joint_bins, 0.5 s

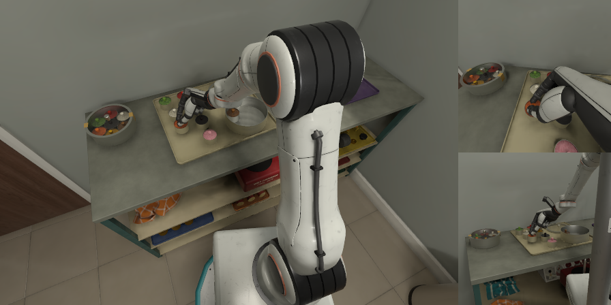R joints -13 24 114 -82 -31 122, 624 301 79, -13 56 -82, 98 22 -1, 0, tips 22 53 177, 23 81 178, 10 62 91, -14 58 81, -31 59 74. Torso joints 461. Camera 14 152 716, 56 -4 -82, -8 -100 0

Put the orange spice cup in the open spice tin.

152 108 121 77 107 183 0 129 130 127 128 127 127 128 129 127 128 129 127 128 128 128 128
